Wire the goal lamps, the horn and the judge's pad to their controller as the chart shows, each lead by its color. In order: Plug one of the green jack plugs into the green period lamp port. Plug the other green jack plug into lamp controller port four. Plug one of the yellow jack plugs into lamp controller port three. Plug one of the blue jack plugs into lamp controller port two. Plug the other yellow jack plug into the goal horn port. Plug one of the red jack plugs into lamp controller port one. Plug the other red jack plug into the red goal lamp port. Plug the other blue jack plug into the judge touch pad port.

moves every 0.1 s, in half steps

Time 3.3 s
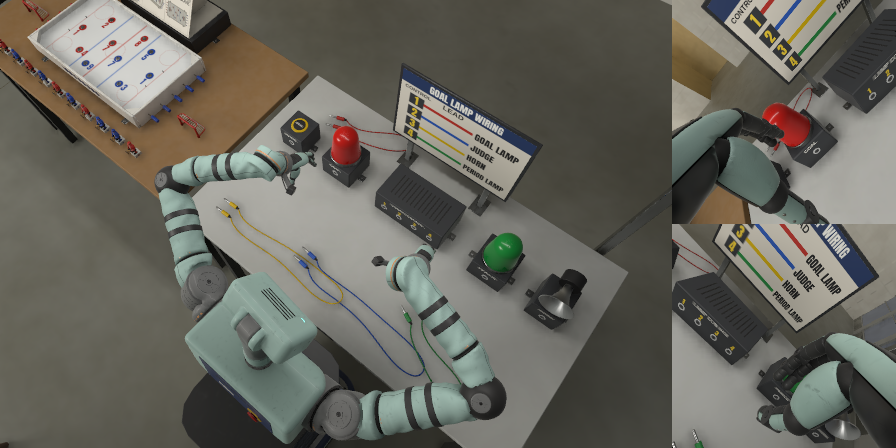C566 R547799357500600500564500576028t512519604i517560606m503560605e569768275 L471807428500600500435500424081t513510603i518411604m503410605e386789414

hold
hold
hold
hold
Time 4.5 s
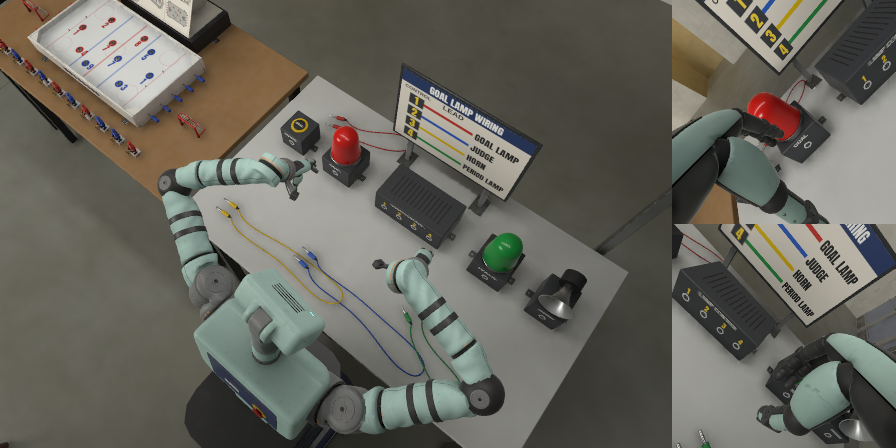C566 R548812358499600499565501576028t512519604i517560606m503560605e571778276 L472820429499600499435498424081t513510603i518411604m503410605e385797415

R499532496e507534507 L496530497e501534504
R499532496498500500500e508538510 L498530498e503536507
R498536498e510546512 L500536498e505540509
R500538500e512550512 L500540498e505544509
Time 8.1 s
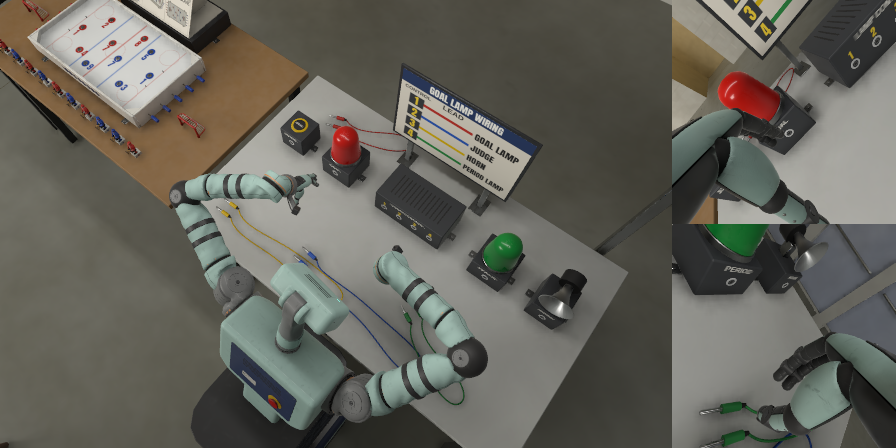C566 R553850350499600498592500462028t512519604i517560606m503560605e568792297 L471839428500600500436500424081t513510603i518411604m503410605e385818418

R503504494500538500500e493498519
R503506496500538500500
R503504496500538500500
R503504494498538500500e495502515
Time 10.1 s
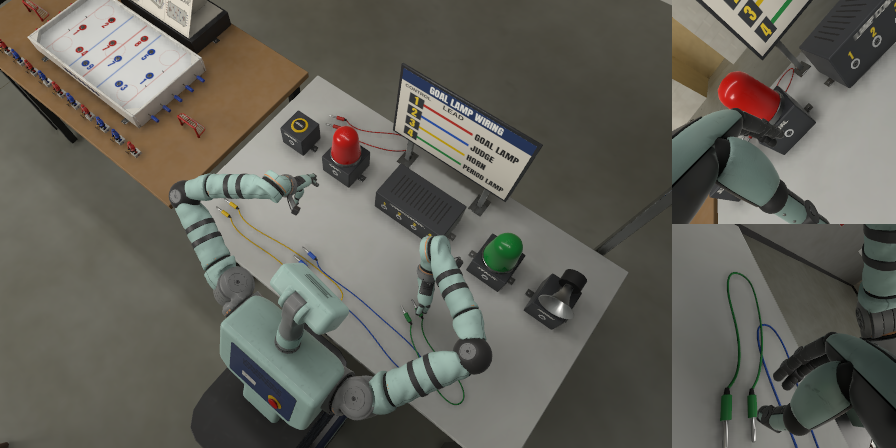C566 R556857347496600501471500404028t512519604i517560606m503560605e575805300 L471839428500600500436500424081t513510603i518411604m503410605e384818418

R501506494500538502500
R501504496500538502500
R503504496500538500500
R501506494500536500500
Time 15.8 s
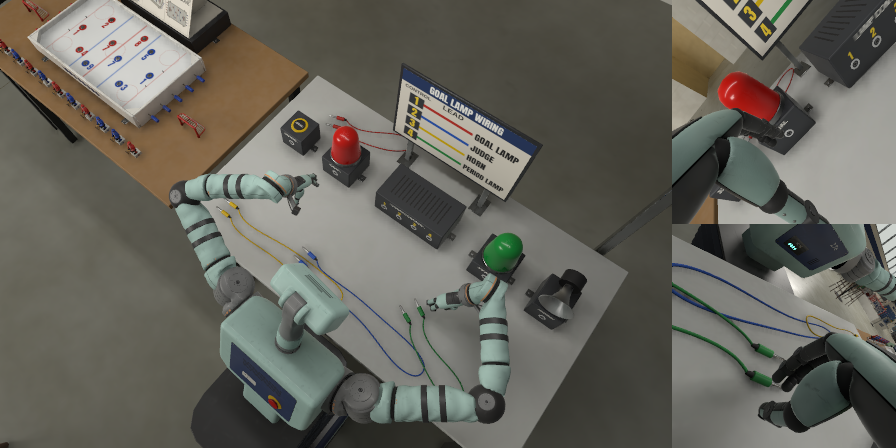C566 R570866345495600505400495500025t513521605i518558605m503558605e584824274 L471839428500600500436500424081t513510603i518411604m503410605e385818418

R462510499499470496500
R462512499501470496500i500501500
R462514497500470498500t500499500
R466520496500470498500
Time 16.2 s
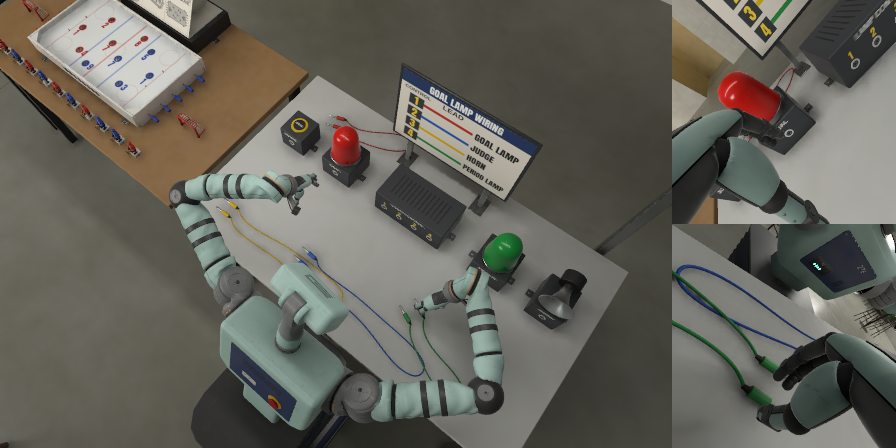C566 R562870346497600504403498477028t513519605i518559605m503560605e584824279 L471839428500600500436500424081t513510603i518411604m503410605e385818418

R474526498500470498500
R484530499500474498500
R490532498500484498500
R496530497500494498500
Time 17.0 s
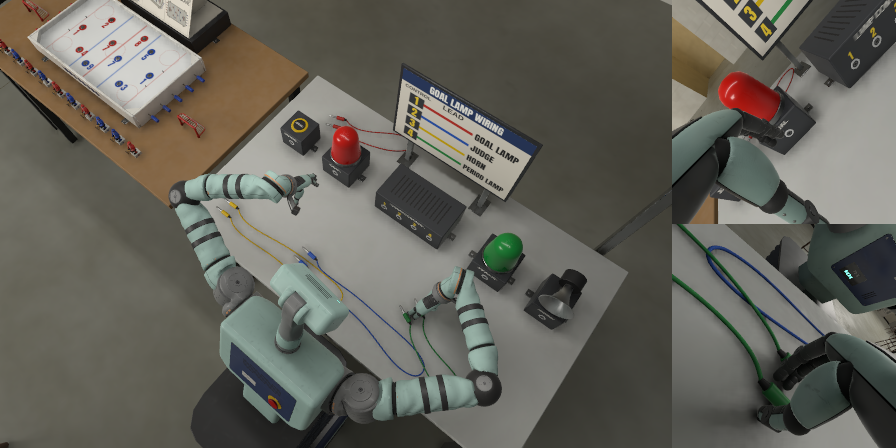C566 R559881346498600504408499461028t512519604i518559605m503560605e585828284 L471839428500600500436500424081t513510603i518411604m503410605e384818418

hold
hold
Rt500503500i500497500m500497500
Rt500509500i500492500m500491500
Rt500503500i500498500m500499500
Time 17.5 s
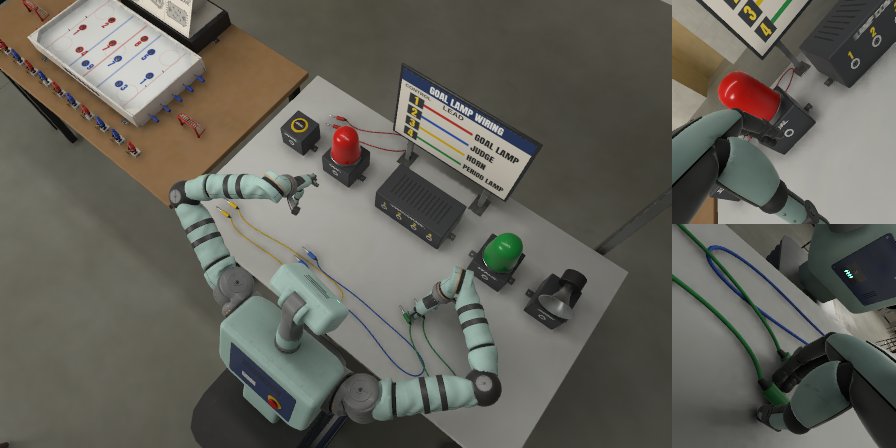C566 R559880346498600504408500461022t513520605i518555605m503555605e585828284 L471839428500600500436500424081t513510603i518411604m503410605e385818418

Rt501509498i500496499m500498499
Rt501516496i499493498m500497498
Rt501517496i499492498m500495499
Rm500496499
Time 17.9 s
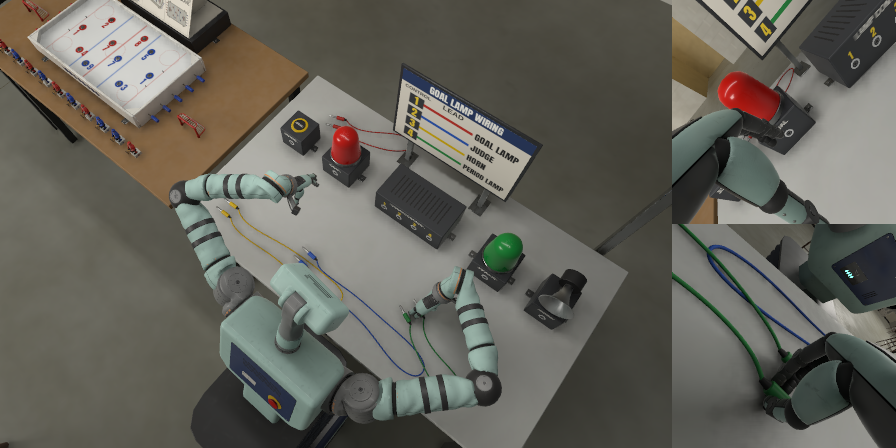C566 R559881346498600504408500461010t513529603i517551604m503553604e585828284 L471839428500600500436500424081t513510603i518411604m503410605e385818418

Rt501508498i500495499
Rt501509497i500494498m500497499
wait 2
R498482498
R500462498500502500500
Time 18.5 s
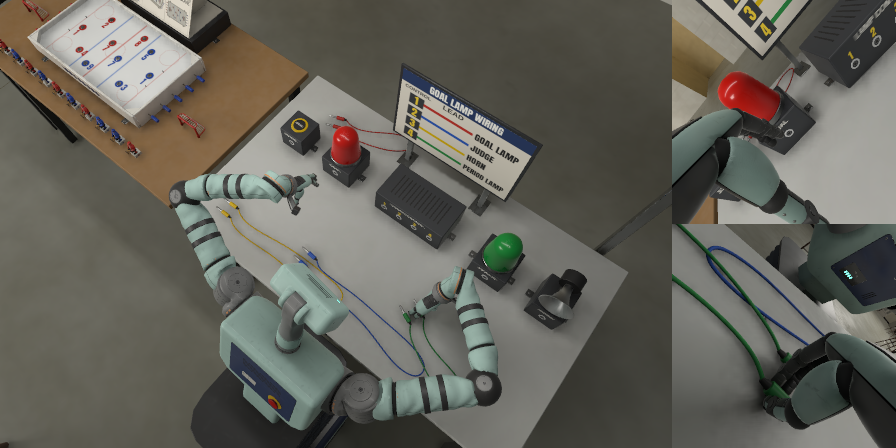C566 R559880346498600504408499461010t513529603i517551604m503552604e585828284 L471839428500600500436500424081t513510603i518411604m503410605e385818418

R504452499500512500500
R508452499500522502500
R514456498499528504500
R525462498499532504500
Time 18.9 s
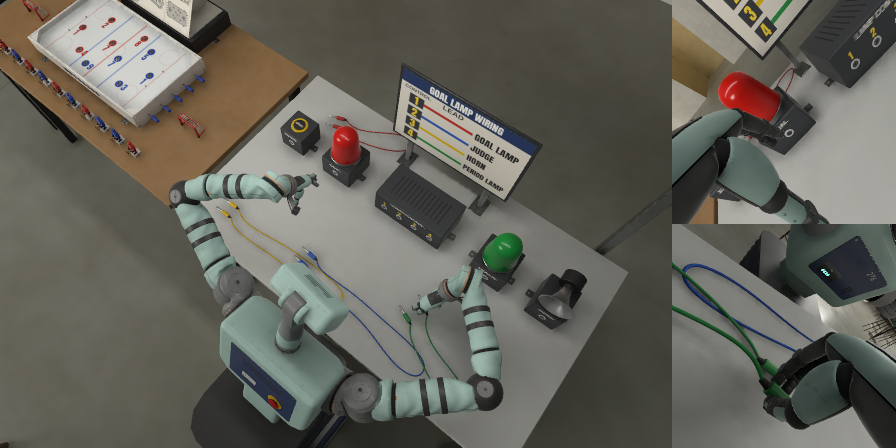C566 R561870346497600504403498475010t513529603i517551604m503552604e584825280 L471839428500600500436500424081t513510603i518411604m503410605e384818418

R533470500499534504500
R539480499500534502500
R543486499502534502500
R543490499502534502500
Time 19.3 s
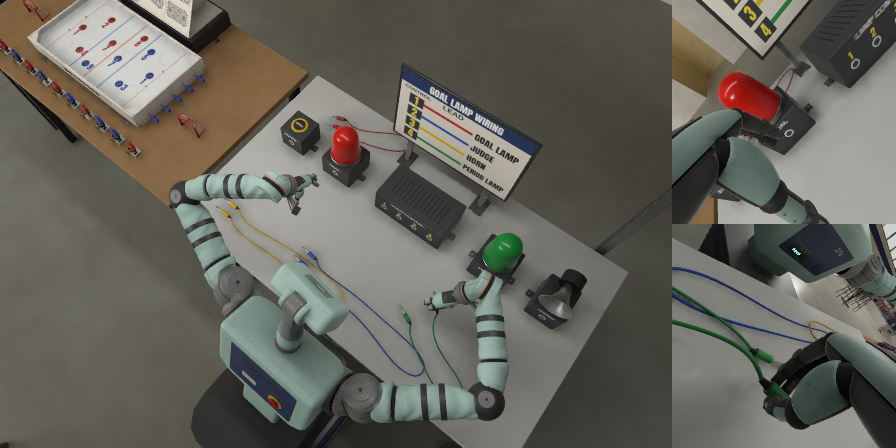C566 R570865346496600505400496501010t513529603i517551604m503552604e584824275 L471839428500600500436500424081t513510603i518411604m503410605e384818418

R543494499500534502500
R542498501502534502500
R542500503502534502500
R542502505502534502500
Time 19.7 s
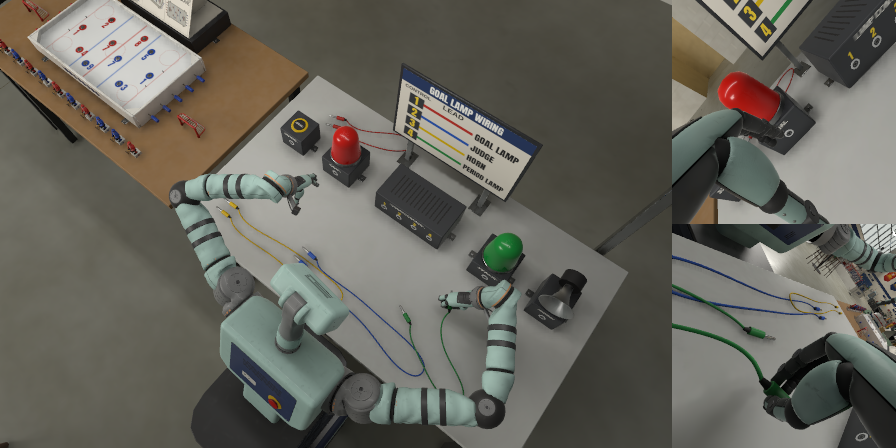C566 R578865346495600506403493524010t513529603i517551604m503552604e584825271 L471839428500600500436500424081t513510603i518411604m503410605e384818418

R541502509502534502500
R541506511502534502500e500504498
R538508515502534502500e501502504
R533508518502534502500
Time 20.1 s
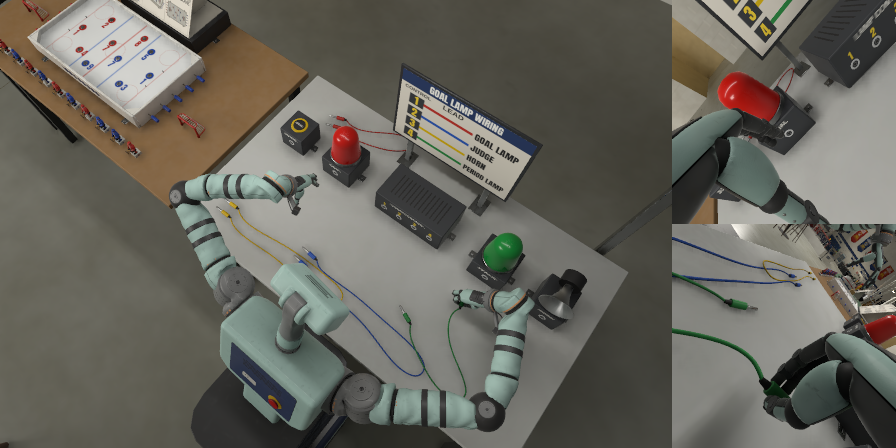C566 R589867349494599509414491551010t513529603i517551604m503552604e584825270 L471839428500600500436500424081t513510603i518411604m503410605e385818418

R529512521502526500500
R528514525502518498500
R524514526502510498500
R516512523
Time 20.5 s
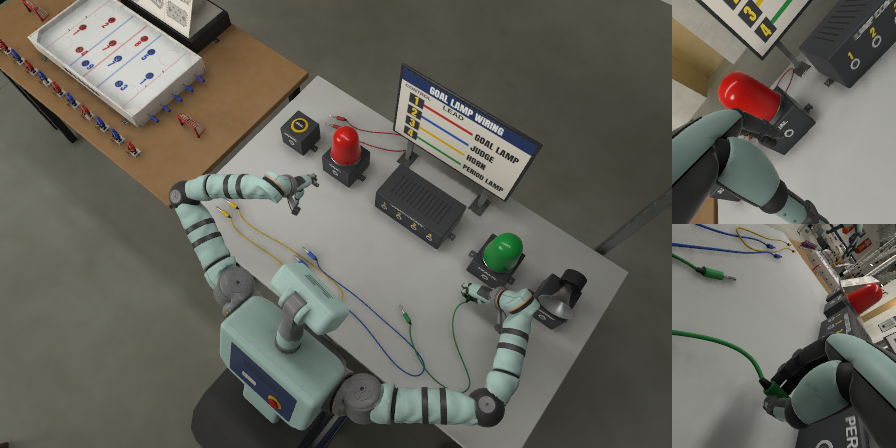C566 R596870355495599511423489563010t512529603i517551604m503552604e584828273 L471839428500600500436500424081t513510603i518411604m503410605e385818418

R508506512
hold
hold
R498496500500502500500
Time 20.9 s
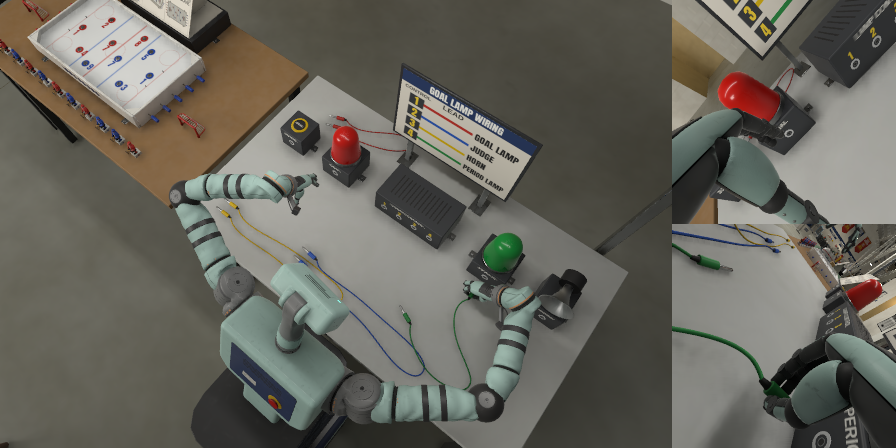C566 R597872357495599511423490563010t512529603i517551604m503552604e585829275 L471839428500600500436500424081t513510603i518411604m503410605e384818418

R498498500
R502498502
R508494510498504502500
R512494514497506504500
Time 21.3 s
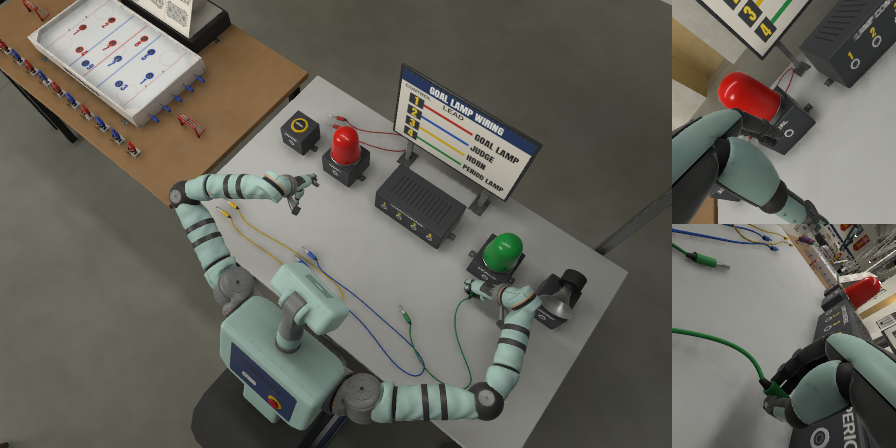C566 R598871358495599510424490565010t512529603i517551604m503552604e585829277 L471839428500600500436500424081t513510603i518411604m503410605e384818418

R512496512498504502500
R508496510498502500500
R505494507
R505496505500502500500
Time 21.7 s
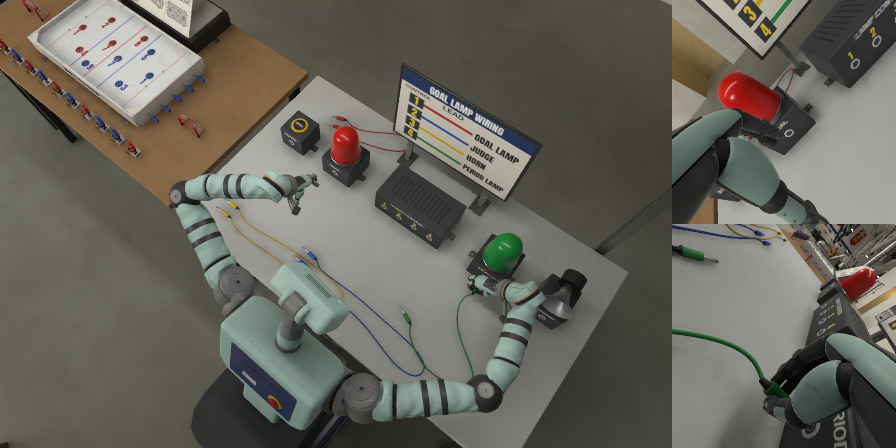C566 R600871360494599509426490566010t512529603i517551604m503552604e585829281 L471839428500600500436500424081t513510603i518411604m503410605e384818418

R505498505
R503498505
R503496505
R501496504
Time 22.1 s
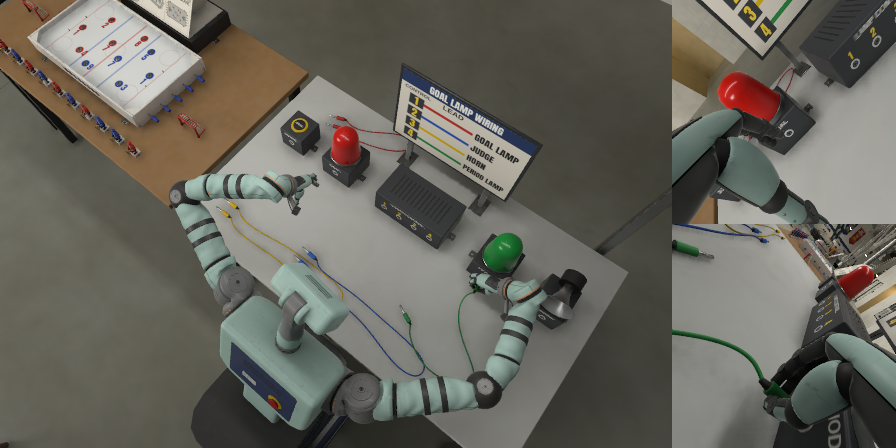C566 R602871362494599509426489567010t512529603i517551604m503552604e585830283 L471839428500600500436500424081t513510603i518411604m503410605e384818418

Rt502509498m500496499
hold
hold
hold
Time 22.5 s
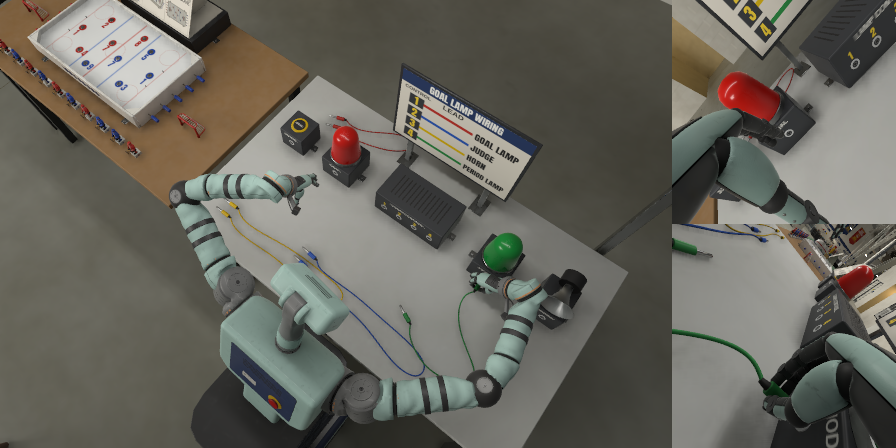C566 R602871362494599509426490567010t513529604i517551604m503552605e585830283 L471839428500600500436500424081t513510603i518411604m503410605e384818418

R502498502t503520492i500487496m501492497
R505498507t505532482i499478490m501488494
R509498508t506535478i499476487m501486493
R509498508t505536478i498475487m500485493
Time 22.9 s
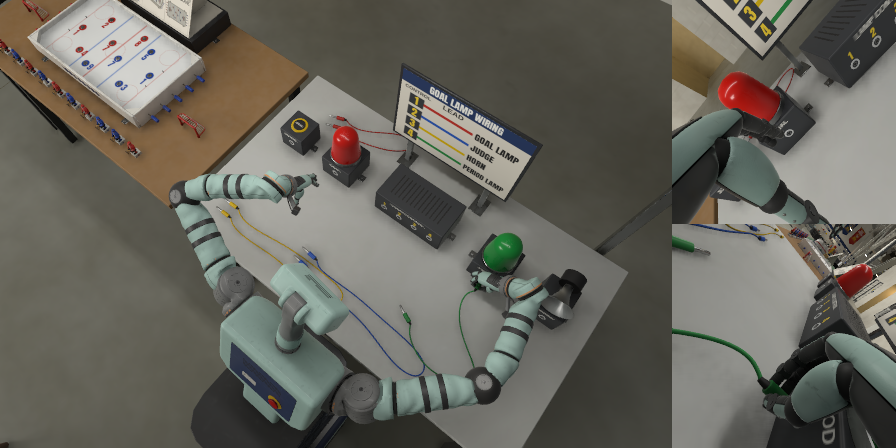C566 R603871363493599508426489567008t514531603i518550604m504552604e585830286 L471839428500600500436500424081t513510603i518411604m503410605e385818418

R510498510t505535478m500485493
R512500510
R512498510
R514498513
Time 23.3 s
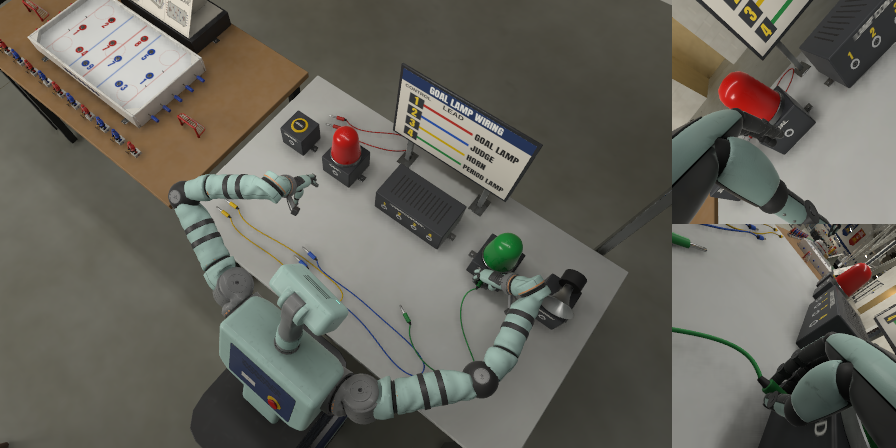C566 R605871365493599509426489566007t514531603i518551605m502552605e584831290 L470839428500600500436500424081t513510603i518411604m503410605e385818418

R514500513
R512500512
R512500510t504534479i498474486
R512500510t504535478i498475487m501486494
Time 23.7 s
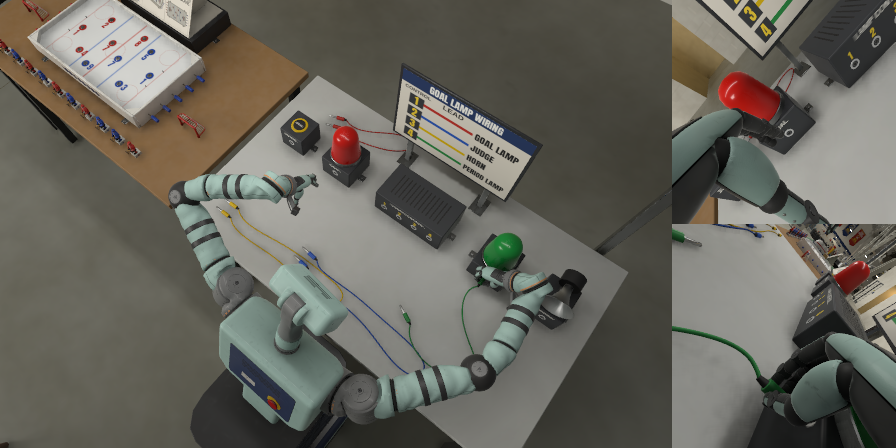C566 R606871367493599508426489566007t515532603i518551605m503552605e584831294 L470839428500600500435500424081t513510603i518411604m503410605e385818418

R512500510
hold
hold
hold
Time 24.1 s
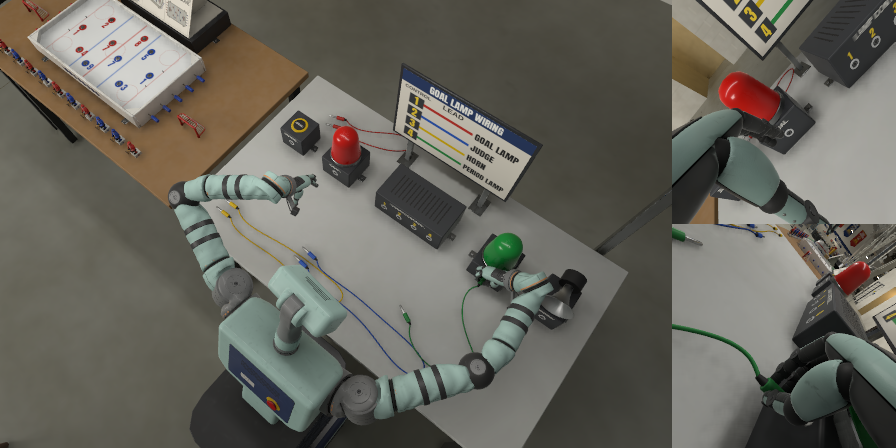C566 R606871367493599509425489566007t516532603i519551605m503552605e583831295 L470839428500600500435500424081t513510603i518411604m503410605e385818418

R505500505
R500498500
R496498497
R492498497
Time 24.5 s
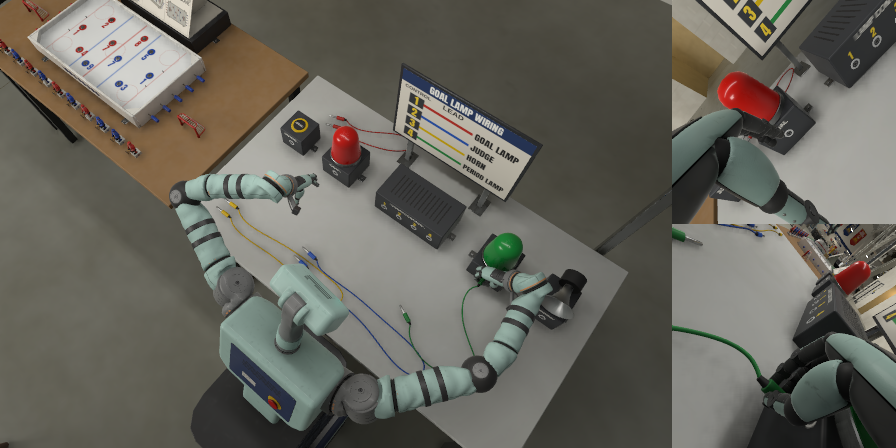C566 R606871367494599509426490566007t514532603i519551605m502552605e584831293 L471839429500600500436500424081t513510603i518411604m503410605e385818418

hold
hold
Rt503527485i498480491m502489495
Rt501510497i499493498m501496499
Rt500499500i500501500m500501500
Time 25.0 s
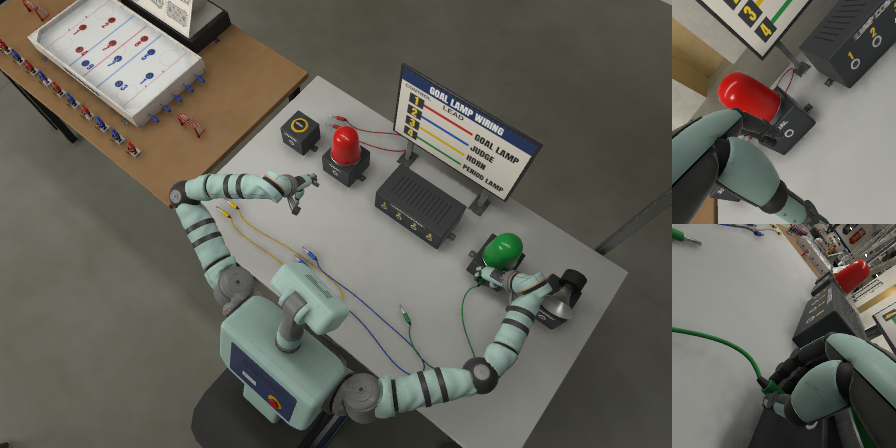C566 R606871367494599509426490567009t514530604i519551605m503552605e584830291 L471839428500600500436500424081t513510603i518411604m503410605e385818418

Rt500499500
R496498497t500499499i500502500m499502500
Rt500499499i500503500m499503500
Rt500494500i500506500m500506500
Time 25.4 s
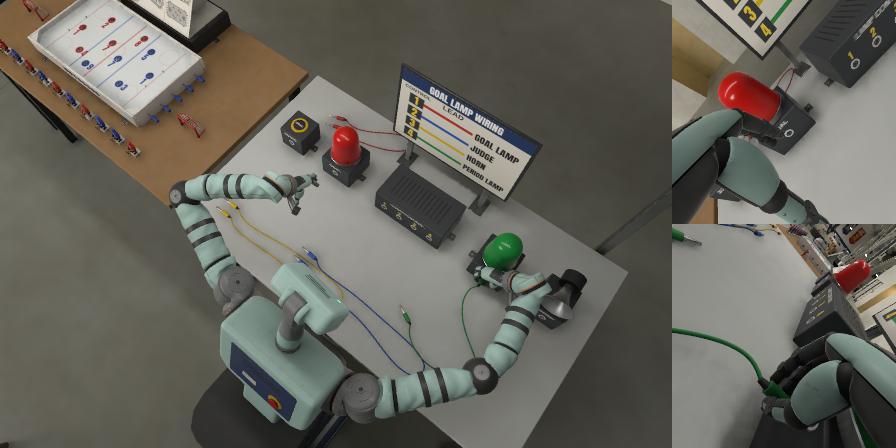C566 R606871367494599509426490567014t514527603i519554605m502555605e584830291 L471839428500600500436500424081t513510603i518411604m503410605e384818418

Rt500490501i499507500m500509500
Rt499492501i499504500m501508500
Ri499502500m502503500
Rm501499500
Rm501497500
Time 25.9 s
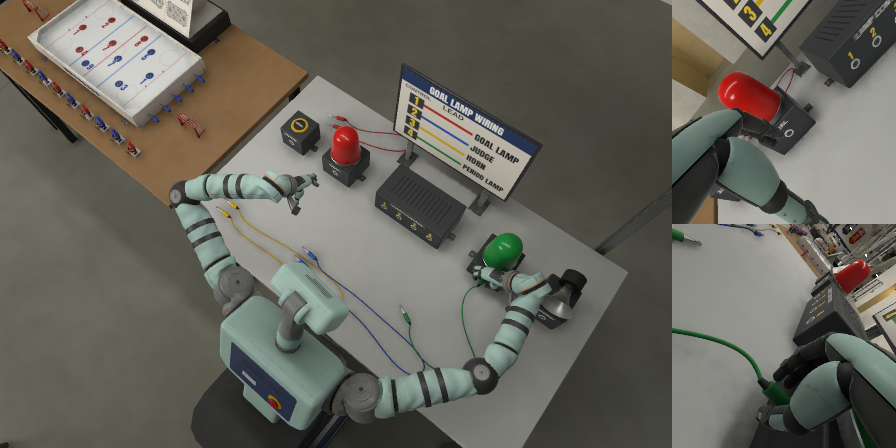C566 R606871367494599509426490567029t513519604i518559605m503562605e584830291 L471839428500600500436500424081t513510603i518411604m503410605e384818418

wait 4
R496496497
hold
hold
R493478493
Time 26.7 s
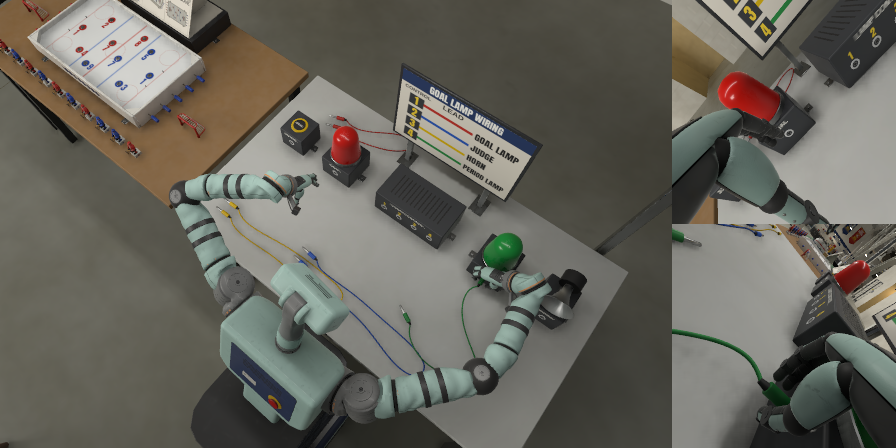C566 R605871367494599509426490567028t513519604i518559605m503560605e584830291 L471839428500600500436500424081t513510603i518411604m503410605e384818418

R488458486500498500500
R477448478500488498500
R466448474500480498500
R456456472498472498500
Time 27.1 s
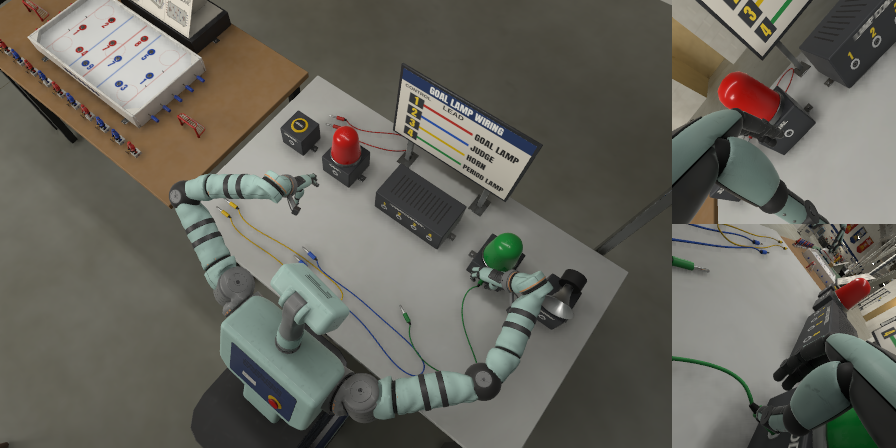C566 R601861363494599508421490561028t513519604i518559605m503560605e584825287 L471839428500600500436500424081t513510603i518411604m503410605e384818418

R448468471498466498500
R444480472498464500500
R440490473498462500500
R437498475498462498500
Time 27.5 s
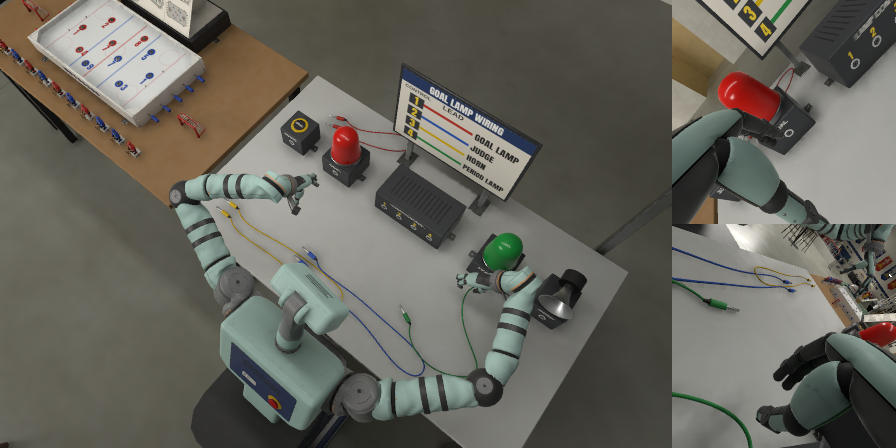C566 R589857357494600506408493538028t513519604i518559605m503560605e584822283 L471839428500600500436500424081t513510603i518411604m503410605e384818418

R438502473498464498500
R438504473498464498500
R437504475500462498500
R437504475500462500500
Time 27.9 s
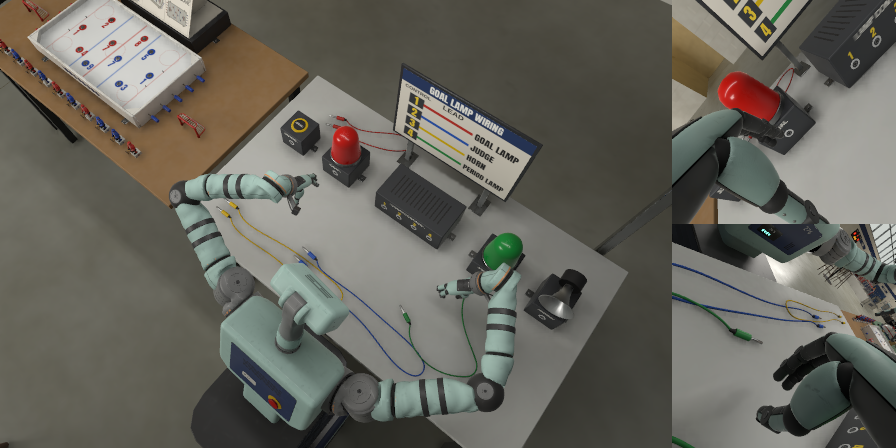C566 R576858352496600504401496511028t513519604i518559605m503560605e584821280 L471839428500600500436500424081t513510603i518411604m503410605e385818418

R437504475500464500500
R437506475500464498500
R438506473500462498500
R438504473500462498500e498492510
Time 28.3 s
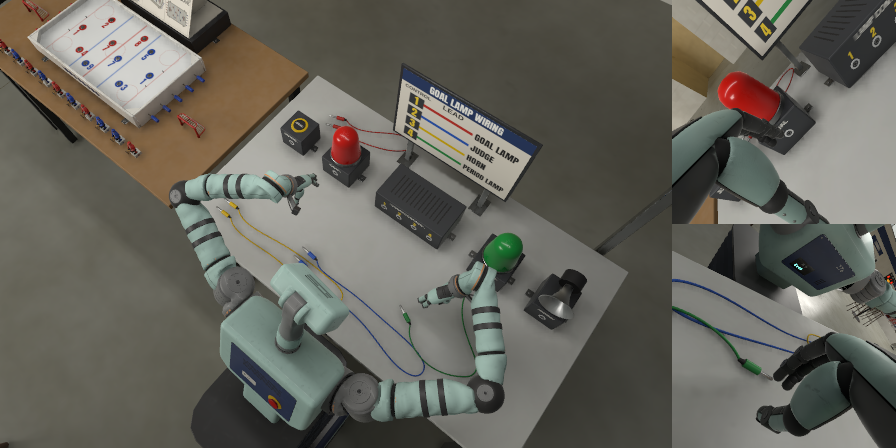C566 R563860346497600504401497483028t513519604i518559605m503560605e583820279 L471839428500600500436500424081t513510603i518411604m503410605e385818418

R439504475500464498500e498492514
R445504478500468500500e499498516
R455502480500472500500
R466502484500480500500
